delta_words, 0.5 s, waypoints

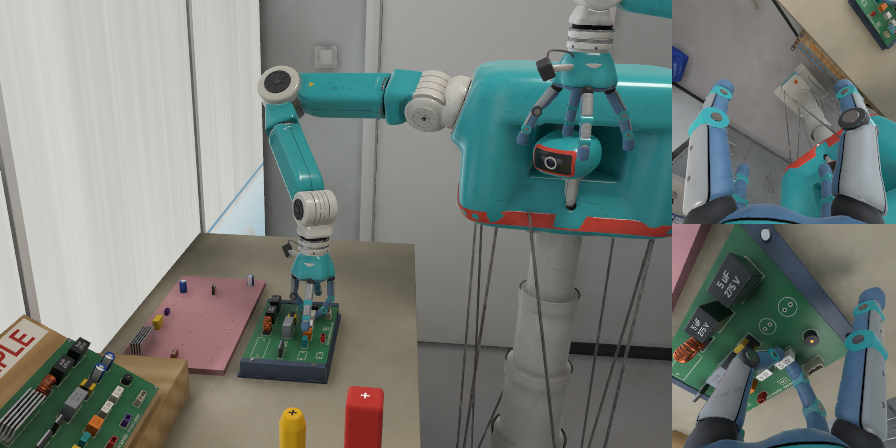R -38 616 1128, -2 99 -10, 99 1 -11, 6, tips 0 -9 123, 92 0 113, 0 11 123, -89 0 115. L 349 209 905, 0 100 0, -98 0 19, 126, tips 0 73 123, 73 0 123, 0 -73 123, -73 0 123. Base. Camera 1512, 1 35 94, 100 -2 0

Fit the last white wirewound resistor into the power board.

R down 2 tipaway 0 open 7t500496501i500500500m500503500r500500500 L right 0 B500500500
